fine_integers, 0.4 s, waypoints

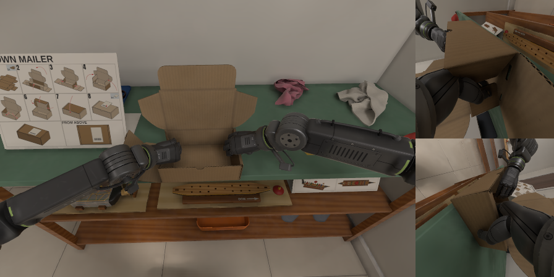R 515 -103 36, 50 4 -87, -4 100 3, 11, tips 13 31 102, 18 56 105, 3 55 105, -10 54 102, -24 53 92. L 531 102 29, 79 7 -61, -6 100 3, 0, tips 13 -33 103, 18 -44 106, 2 -41 104, -10 -40 101, -23 -40 91. Base. Head -2 45. Camera 133 -2 489, 70 -2 -71, -3 -100 0
51523,-10332,3649,-460,26195,504,1134,1343,3141,10228,1767,5591,10479,316,5479,10508,-1020,5351,10227,-2361,5321,9165,53071,10224,2945,-536,22274,705,0,1290,-3348,10331,1755,-4362,10571,167,-4111,10437,-1038,-4001,10092,-2270,-3984,9119,0,0,0,-295,7905

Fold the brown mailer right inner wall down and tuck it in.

51629,-10494,3578,-415,26208,490,0,1450,4722,9629,1680,4357,10187,414,4529,10209,-1022,5021,10129,-2263,5179,9166,53190,10355,2619,-547,22022,675,0,1817,-6728,8221,1564,-2164,9367,463,-3231,9929,-971,-3825,10002,-2324,-3933,9097,16,4,2,-280,7900
